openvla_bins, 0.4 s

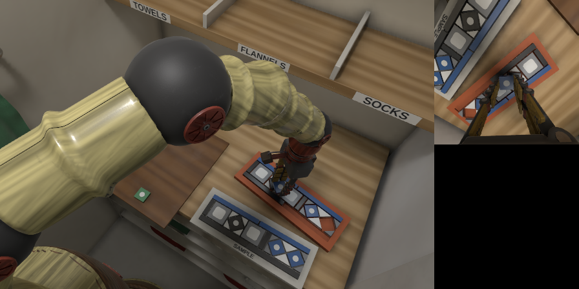R 192 117 872, -5 55 83, -17 -83 54, 35. Base. Camera 845, 3 -56 -83

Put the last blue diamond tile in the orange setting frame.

194 173 102 128 137 140 63 128 128 128
